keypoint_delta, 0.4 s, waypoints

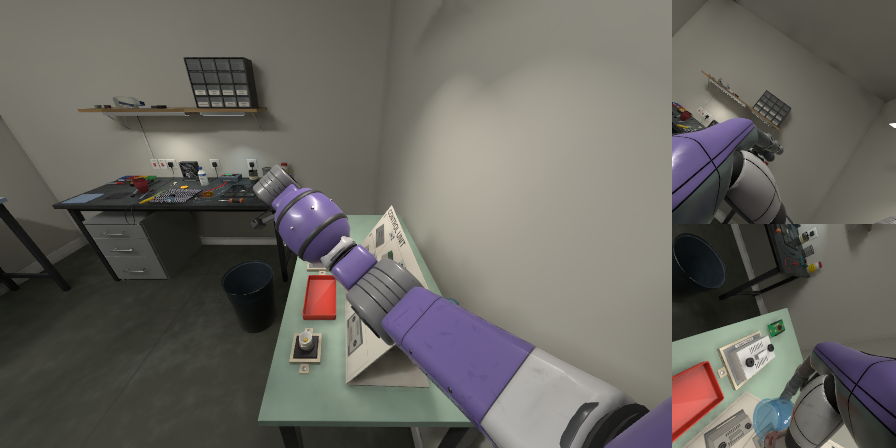R -48 342 531, 55 83 6, -24 9 97, 22, tips 15 19 125, 15 69 125, 7 45 63, -10 42 56. L -437 176 201, 74 13 66, 59 34 -73, 96, tips 15 12 123, 21 -106 124, 4 -106 125, -13 -107 122. Base. Head -20 30. Camera 585, 0 50 87, 100 0 0

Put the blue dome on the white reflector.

R444591379484508555486497524t501513498i502488497m500500500r500500500 L500500500
